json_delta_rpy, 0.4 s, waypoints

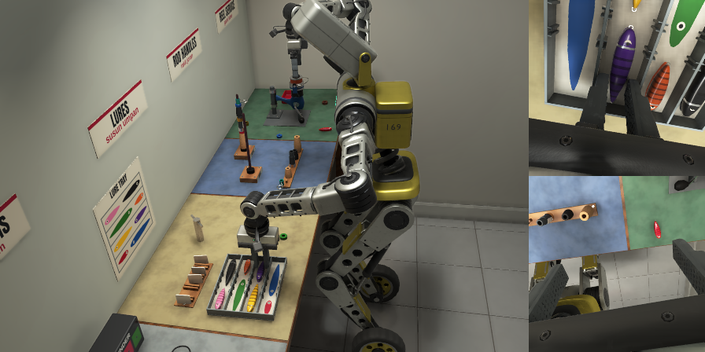R 272 -298 328, 0 0 -100, 0 -100 0, 110. L 317 460 28, 1 0 -100, 100 -4 1, 19. Base. Camera 41 1533 1033, 18 -82 -54, -98 -15 -10

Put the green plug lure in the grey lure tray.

{"right": {"position": {"x": 0.0, "y": 0.1, "z": 0.0}}, "left": {"position": {"x": 1.6, "y": -11.8, "z": 30.5}, "rotation": {"roll": -0.1, "pitch": 0.3, "yaw": -1.9}}, "base": {"forward": -0.1, "left": 0.0, "turn_left": 0.0}}
